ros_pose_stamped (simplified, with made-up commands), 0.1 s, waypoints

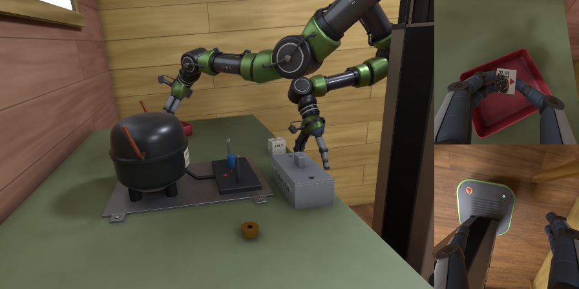R 160 -157 751, 0 0 -100, 26 -97 0, 126, tips 0 -75 146, 12 74 147, -12 74 147. L 647 -290 913, 57 3 -82, -1 -100 -5, 25, tips 0 19 144, 12 -23 146, -12 -23 146. Base. Camera 564 766 1154, -8 -94 -32, -99 11 -8
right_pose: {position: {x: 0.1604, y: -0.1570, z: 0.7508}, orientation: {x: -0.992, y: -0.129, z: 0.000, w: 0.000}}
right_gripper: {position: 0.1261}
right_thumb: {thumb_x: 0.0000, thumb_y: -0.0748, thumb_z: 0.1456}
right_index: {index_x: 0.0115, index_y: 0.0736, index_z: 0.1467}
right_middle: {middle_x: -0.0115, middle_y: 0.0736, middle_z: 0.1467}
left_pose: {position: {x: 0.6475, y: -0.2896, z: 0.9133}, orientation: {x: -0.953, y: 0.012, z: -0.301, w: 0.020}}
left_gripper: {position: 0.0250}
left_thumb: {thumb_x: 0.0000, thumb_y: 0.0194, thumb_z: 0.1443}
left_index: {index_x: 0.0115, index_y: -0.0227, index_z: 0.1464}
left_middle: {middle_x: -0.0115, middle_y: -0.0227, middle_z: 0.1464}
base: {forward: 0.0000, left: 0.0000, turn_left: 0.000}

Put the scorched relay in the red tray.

right_pose: {position: {x: 0.1602, y: -0.1568, z: 0.7507}, orientation: {x: -0.991, y: -0.131, z: -0.007, w: 0.002}}
left_pose: {position: {x: 0.6472, y: -0.2893, z: 0.8841}, orientation: {x: -0.952, y: 0.014, z: -0.304, w: 0.025}}
left_gripper: {position: 0.0101}
left_thumb: {thumb_x: 0.0000, thumb_y: -0.0097, thumb_z: 0.1302}
left_index: {index_x: 0.0115, index_y: 0.0061, index_z: 0.1345}
left_middle: {middle_x: -0.0115, middle_y: 0.0060, middle_z: 0.1345}
base: {forward: -0.0004, left: 0.0001, turn_left: 0.000}
